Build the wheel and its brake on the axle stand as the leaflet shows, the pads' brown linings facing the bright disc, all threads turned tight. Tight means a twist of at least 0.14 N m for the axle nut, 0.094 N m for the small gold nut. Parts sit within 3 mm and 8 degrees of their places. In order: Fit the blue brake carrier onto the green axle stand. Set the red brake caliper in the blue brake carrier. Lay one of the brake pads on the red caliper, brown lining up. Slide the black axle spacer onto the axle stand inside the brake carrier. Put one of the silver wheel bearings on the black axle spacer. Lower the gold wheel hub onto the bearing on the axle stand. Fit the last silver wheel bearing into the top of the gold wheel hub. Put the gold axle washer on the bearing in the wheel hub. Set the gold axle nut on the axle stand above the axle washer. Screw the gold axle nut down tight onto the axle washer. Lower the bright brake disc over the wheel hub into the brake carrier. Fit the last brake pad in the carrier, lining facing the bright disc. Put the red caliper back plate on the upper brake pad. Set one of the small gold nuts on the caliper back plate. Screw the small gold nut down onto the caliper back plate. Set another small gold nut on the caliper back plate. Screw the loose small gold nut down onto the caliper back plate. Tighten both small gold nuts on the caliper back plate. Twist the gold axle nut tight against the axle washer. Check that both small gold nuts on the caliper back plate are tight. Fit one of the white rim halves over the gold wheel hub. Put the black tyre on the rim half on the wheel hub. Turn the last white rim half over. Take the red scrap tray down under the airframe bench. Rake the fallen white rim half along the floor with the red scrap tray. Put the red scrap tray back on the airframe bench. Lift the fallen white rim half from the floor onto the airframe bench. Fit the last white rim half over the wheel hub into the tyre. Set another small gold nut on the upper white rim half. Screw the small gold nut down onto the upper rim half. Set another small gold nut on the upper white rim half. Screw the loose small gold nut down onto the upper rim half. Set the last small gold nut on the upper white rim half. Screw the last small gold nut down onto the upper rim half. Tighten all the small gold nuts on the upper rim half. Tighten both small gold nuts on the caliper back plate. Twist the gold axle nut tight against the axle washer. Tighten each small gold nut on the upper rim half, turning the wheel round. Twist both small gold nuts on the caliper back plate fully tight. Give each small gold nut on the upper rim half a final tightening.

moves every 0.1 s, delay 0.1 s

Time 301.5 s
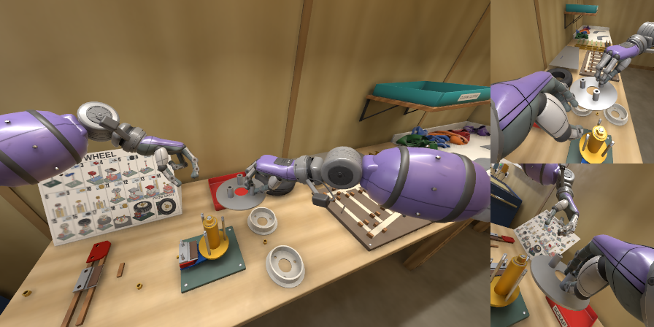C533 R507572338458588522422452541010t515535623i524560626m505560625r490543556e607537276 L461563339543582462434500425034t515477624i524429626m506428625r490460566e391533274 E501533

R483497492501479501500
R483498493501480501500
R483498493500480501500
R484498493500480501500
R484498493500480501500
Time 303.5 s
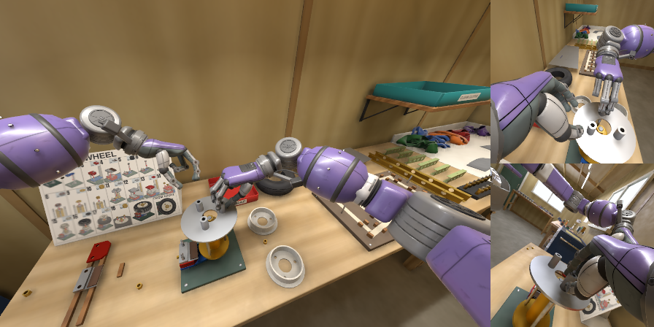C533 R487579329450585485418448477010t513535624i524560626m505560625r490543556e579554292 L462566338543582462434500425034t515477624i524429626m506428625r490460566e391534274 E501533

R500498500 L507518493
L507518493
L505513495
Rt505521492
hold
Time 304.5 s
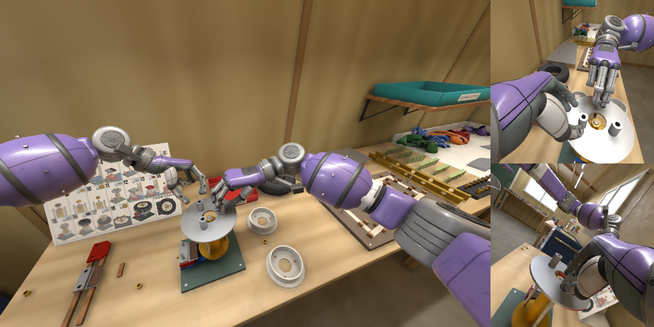C533 R487579329448584486418446481010t514535624i524560626m505559625r490543556e581556290 L466575335543582462434500425034t515477624i524429626m506428625r490460566e390538273 E501533

hold
hold
hold
L503505497500499500500
L506510495
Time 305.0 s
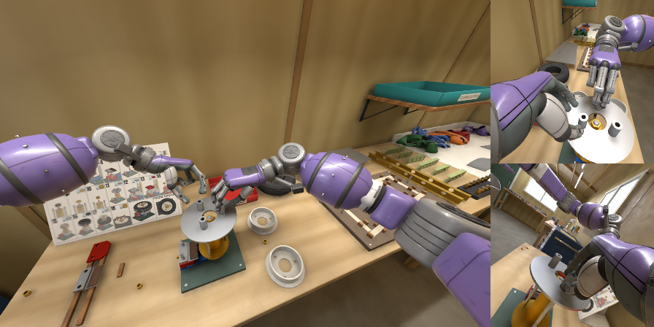C533 R487579329448584486418446481010t514535624i524560626m505559625r490543556e581556290 L466575335543582462434500425034t515477624i524429626m506428625r490460566e390538273 E501533

L506511494500499500500
L506509495
L505509495500499500500
L505508495
L502505497
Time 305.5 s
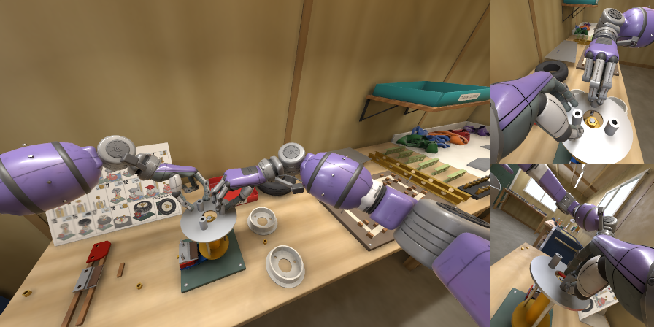C533 R487579329448584486418446481010t514535624i524560626m505559625r490543556e581556290 L469580333544582462435500424034t515477624i524429626m506428625r490460566e390540272 E501533

hold
L500500500
hold
Lt500498500i500503500m500502500
Lt500496500i500506500m500505500
hold
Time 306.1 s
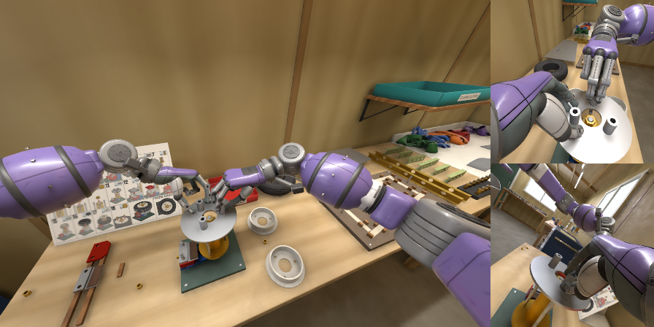C533 R487579329448584486418446481010t514535624i524560626m505559625r490543556e581556290 L470581332544582463435500424032t515476624i524430626m506430625r490460566e390540271 E501533

Lt500496500i500506500m500505500
Lt500497500i500506500m500505500
Lt500497500i500506500m500505500
Lt500497500i500506500m500505500
Lt500497500i499506500m500505500
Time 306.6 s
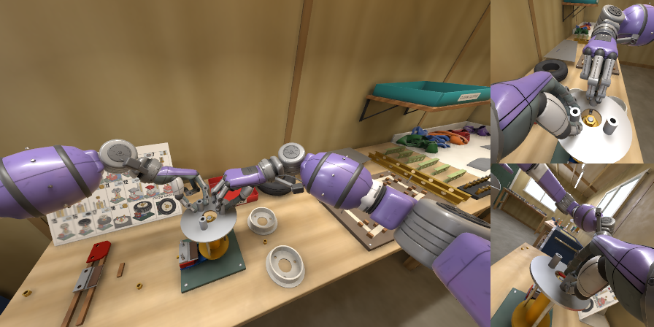C533 R487579329448584486418446481010t514535624i524560626m505559625r490543556e581556290 L470581332544582463435500424017t515471624i524440626m506438625r490460566e390540271 E501533

Lt500496500i499506499m500505500
Lt500501500i499501499m500505500
Lt500495499i499504499m500502499
Lt501485495i499509497m500505497r500500498
Lt502481494i498511496m499506496r500500497
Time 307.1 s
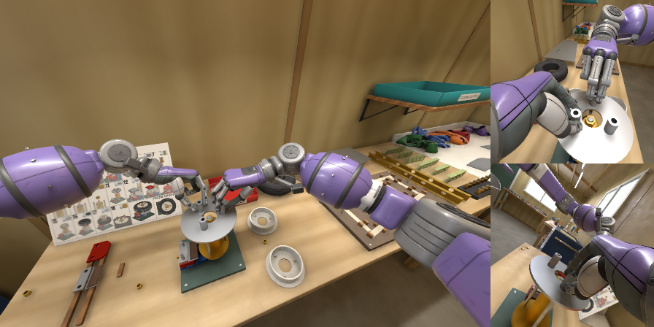C533 R487579329448584486418446480010t514535624i524560626m505560625r490543556e581556290 L470581332544582463435500424012t515470624i524443626m506442625r490460566e390540271 E501533

Lm499507496r500500497
Lt501483495m499508497r500500497
Li498511496m500507497r500500497
Lr500500497
hold
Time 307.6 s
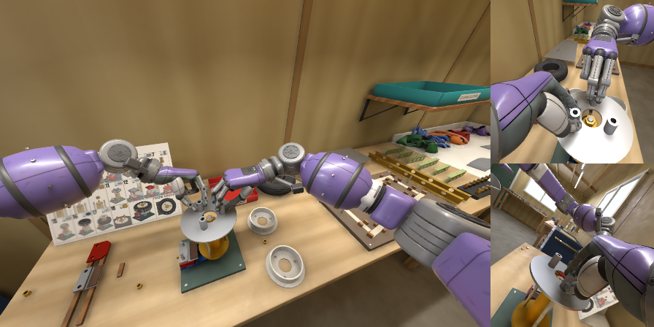C533 R487579329448584486418446481010t514535624i524560626m505559625r490543556e581556290 L470581332544582463435500424010t515468624i524444626m506443625r490460561e390540271 E501533

Lr500499497
R501499500
R501503499501501502500 L500504500501502500500
R501506499502502502500 L500507501502503501500r500499498
R501505499 L501506501502502501500
L500502500
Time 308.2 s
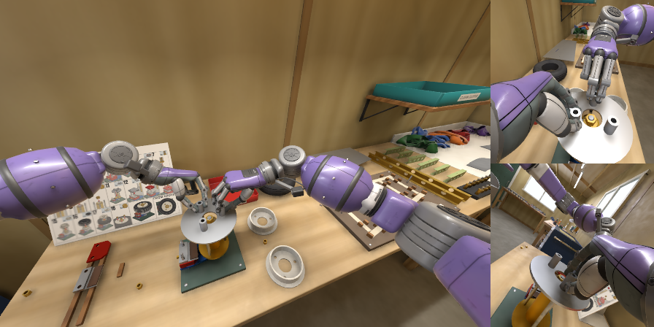C533 R487581329447584488418446481010t514535624i524560626m505559625r490543556e582557289 L470582332543582463434500425010t516468624i525444626m506443625r490458557e390541272 E501533

hold
Rt505521492i497484493m500488493
Lt501479492i496513495m500508496r500499500
R500500500 L500502500t501483494i497511496m500507497
R500502500 L500504500500499499500t501481493i497513495
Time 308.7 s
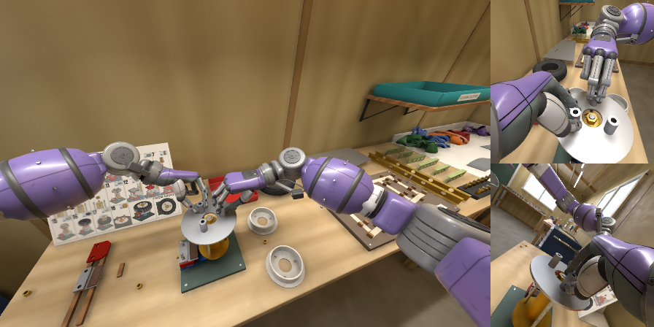C533 R487582329447584489418446481010t514535624i524560626m505559625r490543556e582558289 L470583332542583464433501425010t516468624i524444626m506443625r490457556e390541272 E501533

R500504500 L500506499499499499500t501483494i497512495
R501503500499500500500 L500505499
R501501500 L500503499i497511496
hold
hold
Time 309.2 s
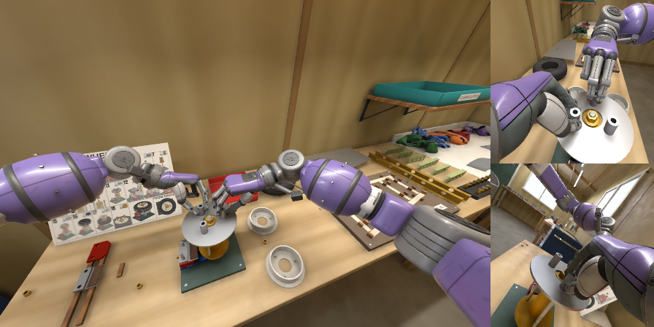C533 R487584329448584488418446481009t515535624i524559625m505559625r490543556e581558289 L470585332543582463434501425010t515467624i524443626m506443625r490457556e390542272 E501533

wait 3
R501498500
hold
hold
R501500500501500501500 L500501500501500500500
R501501500 L500503500
R501502500501499501500 L500504499501500500500
R501502500501499501500 L500504499501499500500
R501501500 Li498512495
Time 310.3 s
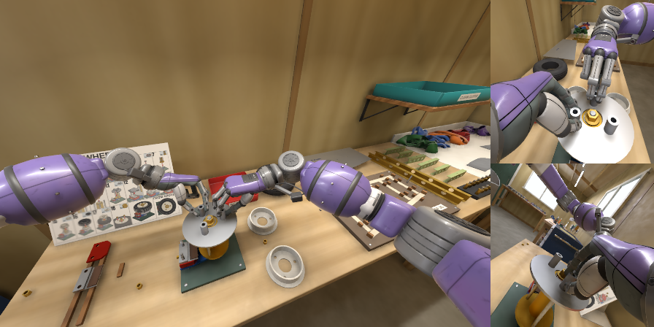C533 R487585329448584489418446480010t515535624i524560625m505559625r490543556e581559289 L470586332543583464434502425010t516467624i524443626m506443625r490457556e390542271 E501533

Rt503521492
hold
Lt500484495i497511496
Lt501480493i496513495m499508496
R501500500 L500502500t501477491i496514494m499510495
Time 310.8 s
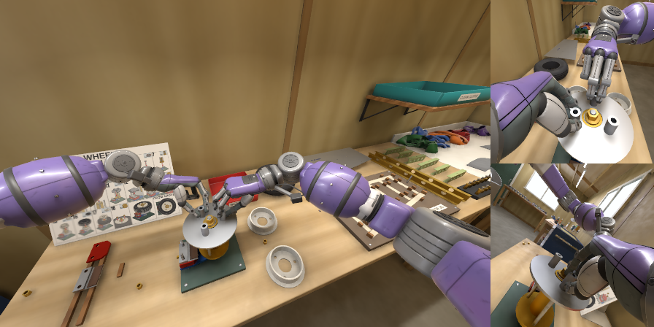C533 R487586329448584489418446479009t514535624i524559625m505559625r490543556e581559289 L470587332543583465435502424010t515467624i525444626m506443625r490457556e390543271 E501533

R501502500 L499504500t501484495i497512496m500507498
R501502500 L499504500t501481493i498513495m500508497
Lt501479492i497514494m500509496
Lt501476491i496516494m499510495
Li496515494
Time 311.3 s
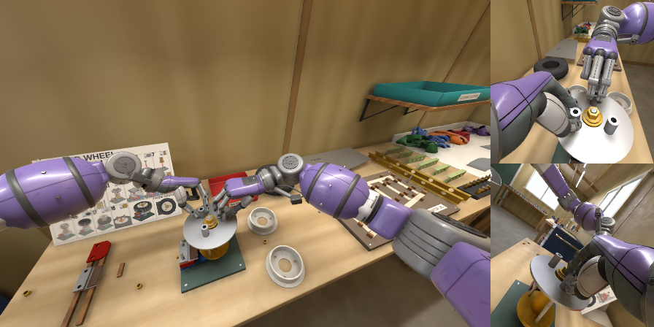C533 R487587329447584489418446479009t514535624i524559625m505559625r490543556e581560289 L470588332544583465435502424009t516467624i524444626m506443625r490457556e390543271 E501533

R500500500501500500500t503516495i498488496m500491496
Rt501505499i499496499m500497499
R501499499500500500500t500499500i500501500m500501500
Rt500499500 Lt501479492i496514494m500509496
Rt500498499i499501499m500501499 Lt501484494i497511495m500507497
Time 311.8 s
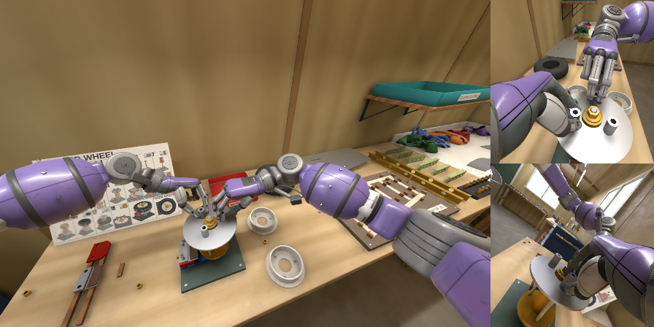C533 R487587329448585490418447479013t514533624i524562626m505561626r490543556e581560289 L470589332543583465435502424009t515467624i524444626m506443625r490457556e390543271 E501533

Rt500498500i499502500m500502500 Lt501482494i497512495
R500501500t500494500i500506500m500506500r500499502 Lt501483494m500506497
Rt501495501i500505500r500499505
Rm501504500r500499505 Lt502483494
Rt501498500r500499506 Lt503481493i498513495m500508497
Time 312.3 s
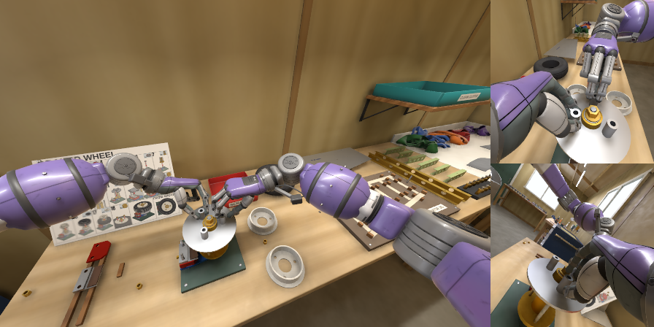C533 R487587329448585489418447479024t514528624i524567625m505566625r490542559e581560289 L470589332543583465435502424010t514468624i524444626m506443625r490457556e390543271 E501533

Rr500499505 Lt503478492i497514494m500509496
Rt500499500r500499504 Lt503476491i497515494m500510496
hold
hold
R500493500e502493502
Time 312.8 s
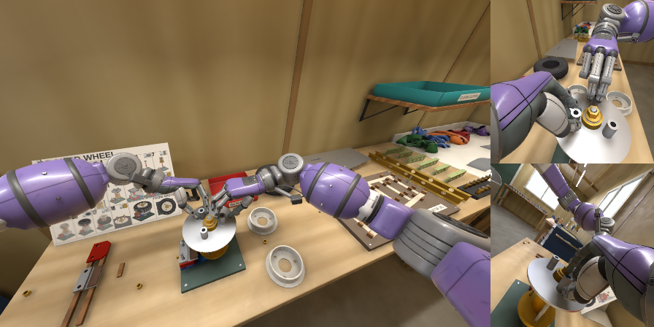C533 R487587329448585489418447479026t515526624i524567625m506568625r490540566e581560289 L470589332543583465435502424009t514468624i525444626m506443625r490457556e390543271 E501533

R501485500
R507477501
R512474501 L500499500
R515474502 L500505500t504476490m499510495
R515477502 L499512500
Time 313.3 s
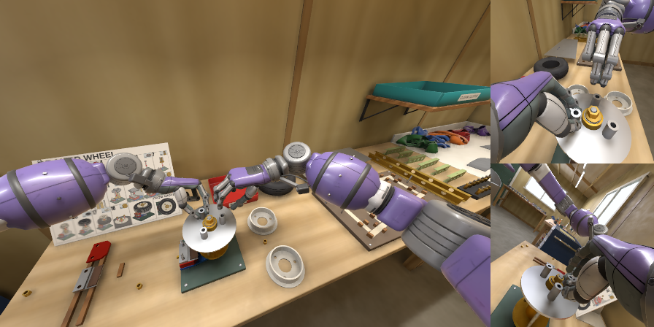C533 R490577329448585490418447479026t515526624i524567625m506568625r490540566e583555289 L470589332543583465435502424009t514468624i525445626m506443625r490457556e390543271 E501533

R509485502 L499518499t503483494i496511495m500506497e502505501
L500519499e502505501
R500499500 L500518500t504482494i496512495m500507497e502506501
L500519499t503483494m500506497e502508501
L499518500e502507501
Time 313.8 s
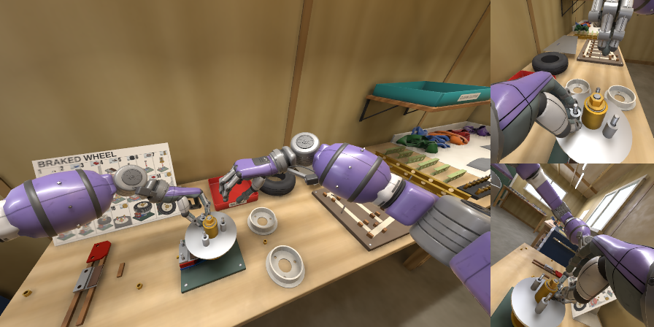C533 R494572330448585489418447479026t515526624i524567625m506568625r490540566e586553289 L470598332543583465435502424009t515468624i524444626m506443625r490457556e391546271 E501533

L500518500
L500517500
L500517500
L500511500
hold
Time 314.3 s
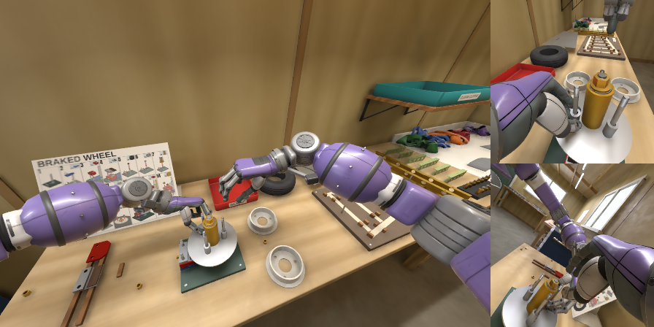C533 R494572330448585490418447479026t515526624i524567625m506568625r490540566e586553289 L470608332543583465435502424010t515468624i524444626m506443624r490457556e393550272 E501533

hold
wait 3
L500497500
L499496500
Lt504483495m500506498
hold
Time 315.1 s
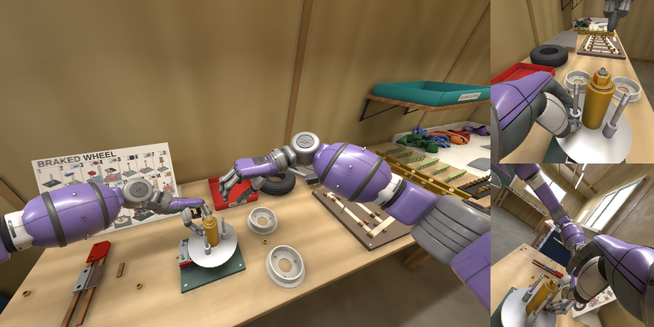C533 R494572330448585489418447479026t515526624i524567625m506568625r490540566e586553289 L470608332543583465435502424010t514468624i524444626m506442625r490457556e393551272 E501533

hold
L500498500
L500499500
L500502500
L500504500
L500506499
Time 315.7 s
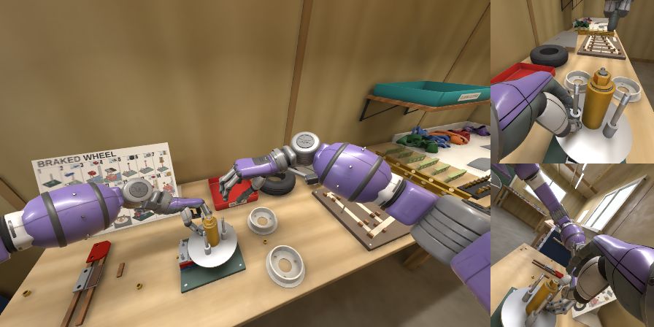C533 R494572330448585489418447479026t515526624i524567625m506568625r490540566e586553289 L470609332543583465435502424010t515468624i524444626m506443625r490457556e393551272 E501533

L500505499
hold
L500499500
hold
hold
Lt502491498i499506498m500503499
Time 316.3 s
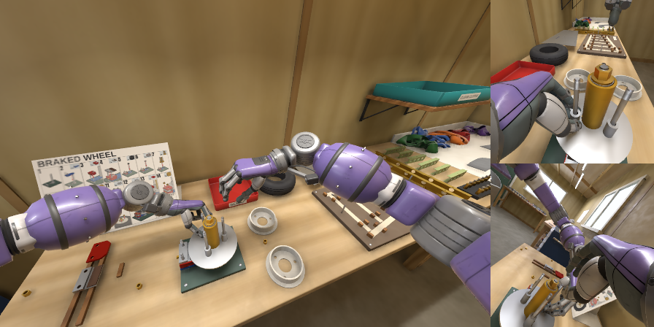C533 R494572330448585489418447479026t515526624i524567625m506568625r490540566e586553289 L470610332543583465435502424010t515468624i524444626m506443625r490457556e393552272 E501533

Lt500499500i500501500m500501500
Lt500501500i500499500m500499500
Lt500501500i499498500m500498500
Lt500501499i500498499m500498499
Lt501502500i500497500m500497500
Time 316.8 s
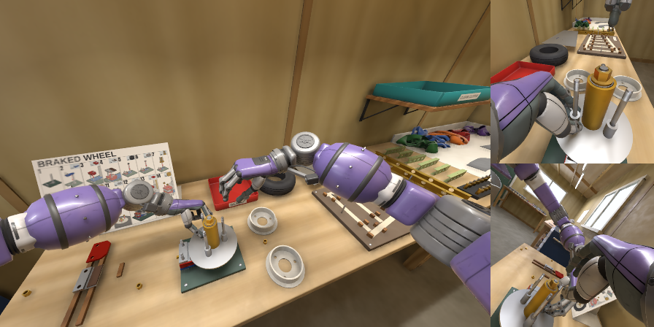C533 R494572330448585490418447479026t515526624i524567625m506568625r490540566e586553289 L470610332544583465435502424014t514470625i524442626m506440625r490457556e393552272 E501533

Lt501506500i500490500m500492500r500502504
Lt500505500r500501505
Lt500502500r500501505
Lr500501505
Lt500499500r500501505
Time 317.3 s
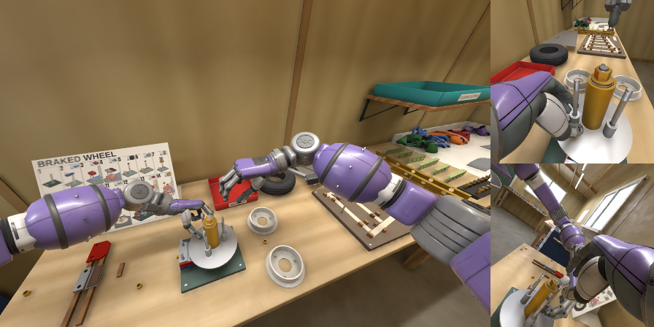C533 R494572330448585489418447479026t515526624i524567625m506568625r490540566e586553289 L470610332544583465435502424028t515475624i524432626m506432625r490458561e393552272 E501533

Lr500501504
hold
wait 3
L500502500
hold
hold
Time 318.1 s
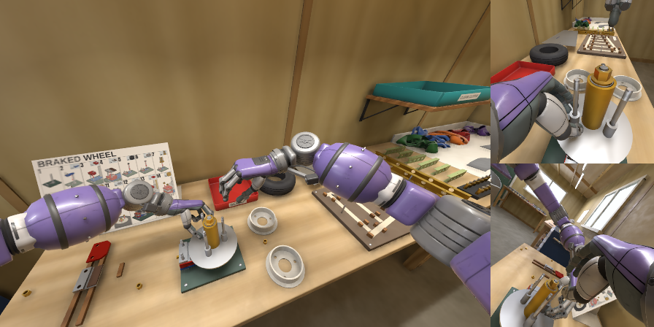C533 R494572330448585489418447479026t515526624i524567625m506568625r490540566e586553289 L470610332543583465435502424028t515475624i524432626m506432625r490460566e393552272 E501533

hold
L496492503
L492483507
L489477509
L489475508
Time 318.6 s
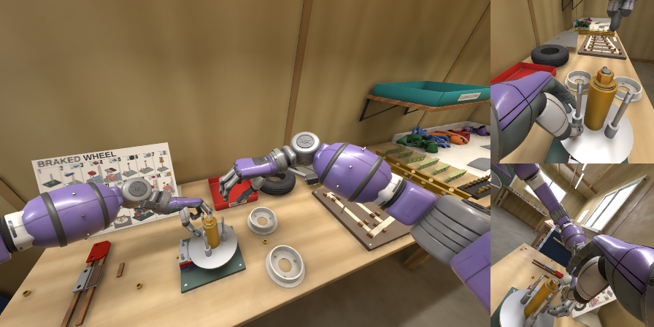C533 R494572330448585489418447479026t515526624i524567625m506568625r490540566e586553289 L468607333544583465435502424028t515475624i524432626m506432625r490460566e393551272 E501533

L492472506
L496471504e497485500
L499480501
hold
hold
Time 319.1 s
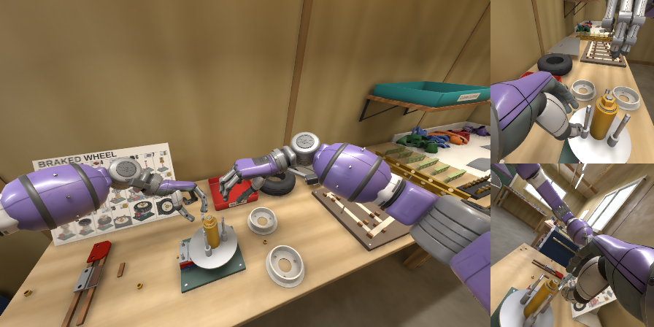C533 R494572330448585490418447479026t515526624i524567625m506568625r490540566e586553289 L465595337543583466435503424028t515474624i524432626m506432625r490460566e391545272 E501533

hold
hold
Le501508499
Le502516497
Le503521496
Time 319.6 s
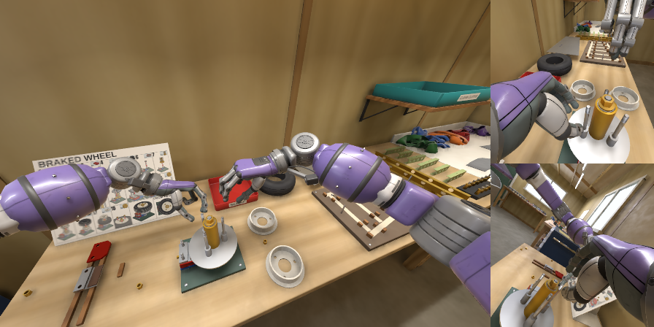C533 R494573330448585489418447479026t515526624i524567625m506568625r490540566e586553289 L465595336544583465435502424028t515474624i524432626m506432625r490460566e391546272 E501533

Le504521497
Le505522497
Le507522497
Le509522497
Le510522497
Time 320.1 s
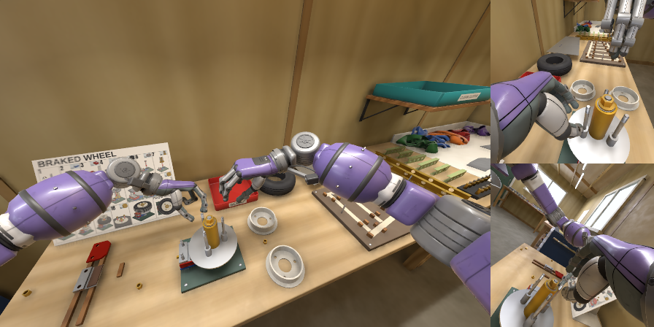C533 R494572330448585490418447479026t515526624i524567625m506568625r490540566e586553289 L465594336544583465435502424028t515474624i524432626m506432625r490460566e394557270 E501533

Le511524498
Le513525498
Le515524499
Le512516499
hold
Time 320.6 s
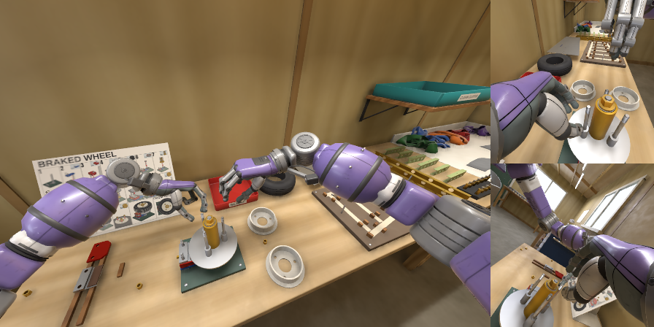C533 R494572330448585490418447479026t515526624i524567625m506568625r490540566e586553289 L465595336544583465435502424028t515474624i524432626m506432625r490460566e400569268 E501533

hold
hold
R513500497499505497500 L487502495503503502500t500505500i500495500m500495500
R527499494498511494500e532489484 L472505489506506504500t500510500i500490500m500489500
R537498491498515492500e541484477 L463507485507508505500t500515500i500485500m500485500
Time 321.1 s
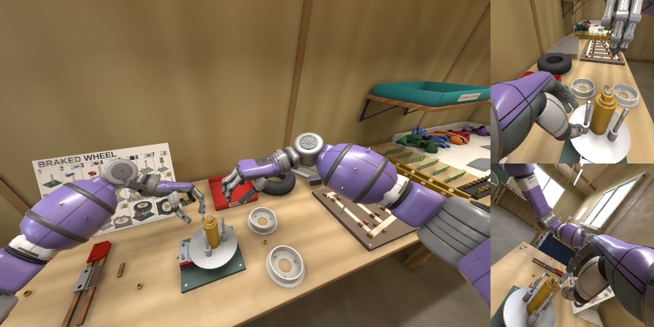C533 R497573329450586491416449484026t515526624i524567625m506568625r490540566e588552288 L461596335541585466433503426033t515477624i524429626m506429625r490460566e400571267 E501533

R540499490497516492500e541483473 L459508483507508505500t500514500i500487500m500487500
R541499491497516491500 L458508484507508506500t500509500
R541499492497516491500 L459509484508508506500
R541498492497516491500 L459509484508508506500
R540499491496516491500 L459509483507508506500
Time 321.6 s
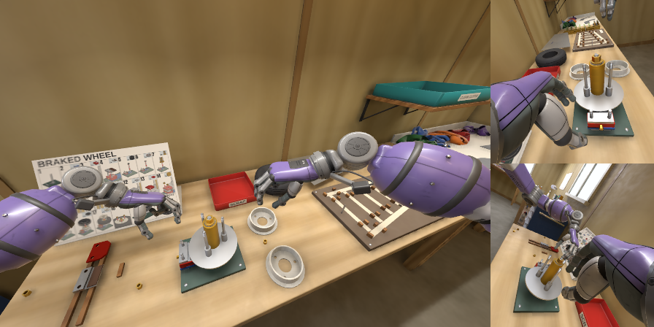C533 R519572325462593500408463512026t515526624i524567625m506568625r490540566e608543273 L439600327528592474423506437064t515493624i524414626m507414625r490460566e390567256 E501533

R540499491497516491500 L458508483507509506500
R541500491497516491500 L458509483507509506500
R541499491497516491500e518484468 L458509484507508506500
R541500492496516491500 L458509484507508506500
R541499492497516491500 L458509483508508506500
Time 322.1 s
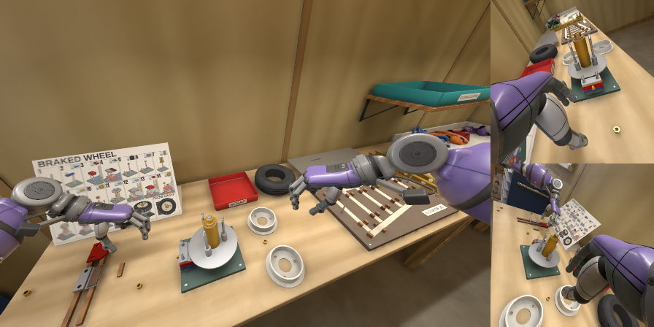C533 R541572320478598503411479541026t515526624i524567625m506568625r490540566e620536257 L417605319515598484414505450064t515493624i524414626m507414625r490460566e383560245 E501533

R540500492497516491500 L459509483507508506500
R540499492497516491500 L459509483507508506500
R539499492497516491500 L459509483507508506500e492481486
R537499493497515492500 L462509485507508506500e493481488
R532500494497513493500 L467507487506507505500
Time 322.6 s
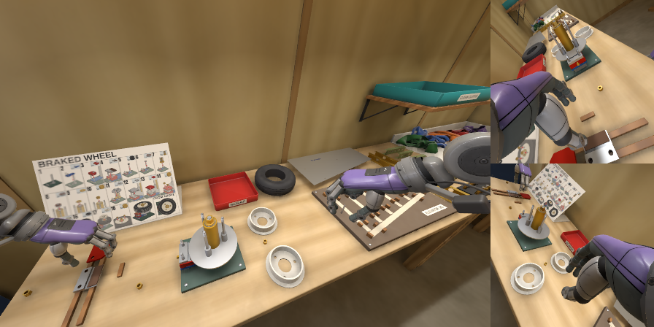C533 R562572316494600502425494566026t515526624i524567625m506568625r490540566e625532241 L395610311503600496407502463064t515493624i524414626m507414625r490460566e378552236 E501533

R519500497498507495500 L481504492503504503500
L493501498
R500500500
R499501500500500500500 L500500500500500500500
hold
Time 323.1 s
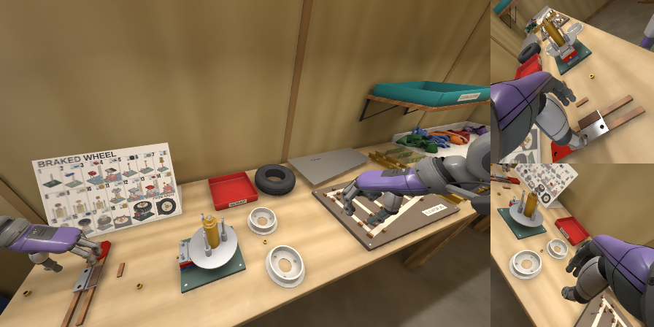C533 R569572315500600500431500573026t515526624i524567625m506568625r490540566e626531236 L388611308500600500405500468064t515493624i524414626m507414625r490460566e377548234 E501533

R500500500
L501503500
L501515499
L501529498
L501536498
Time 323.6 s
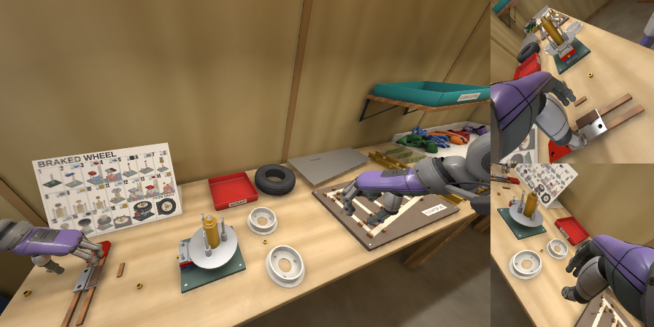C533 R569572315500600500431500573026t515526624i524567625m506568625r490540566e626531236 L388615308500600500405500468064t515493624i524414626m507414625r490460566e377549234 E501533

L501534499500500501500
L500525500
L500517500
L500508500
hold
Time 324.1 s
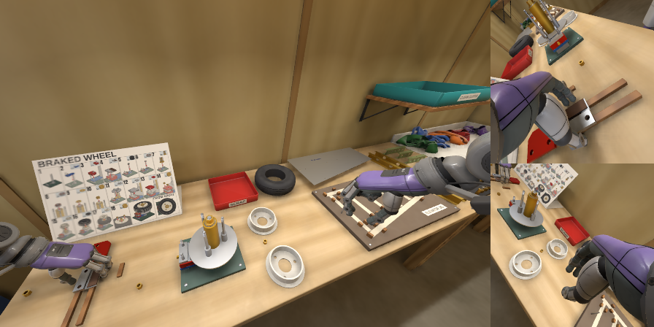C533 R569572315500600500431500573026t515526624i524567625m506568625r490540566e626531236 L388628307499600500405499468064t515493624i524414626m507414625r490460566e380559235 E501533

hold
Lt500497500i500501500m500503500
Lt500495500i500503500m500505500
Lt500495500m500505500
Lt500495500i500504500m500505500
Lt500496500i500504500m500505500
Lt500496500i500504500m500505500
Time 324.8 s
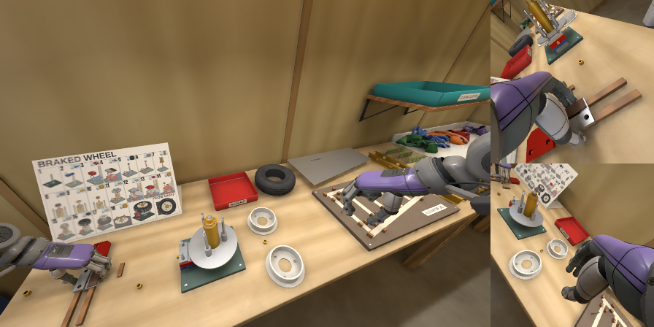C533 R569572315500600500431500573026t515526624i524567625m506568625r490540566e626531236 L388629307499600500405499468054t515488624i524417626m506420625r490460566e381560235 E501533

Lt500501500i500505500m499500500
Li500506500m500499500
Li500506500
Lt500493499i500502499m500504499
Lt501485499i499504499m500507499r500500497
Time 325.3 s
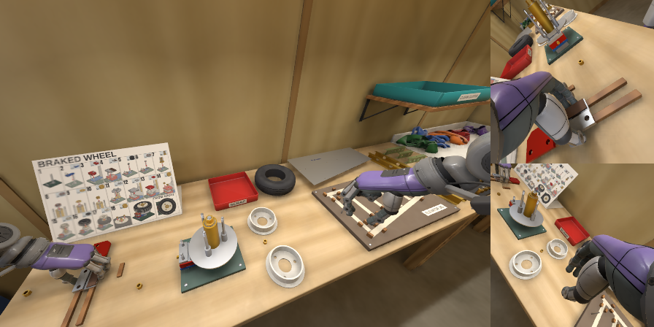C533 R569572315500600500431500573026t515526624i524567625m506568625r490540566e626531236 L388629307499600500405499468051t515489625i524424626m506421625r490460566e381560235 E501533

Lt502479497i499507498m500509498
Lt501482497r500500497
Lt501482497i499510499m500510498r500500497
Li499510499
Lr500500497
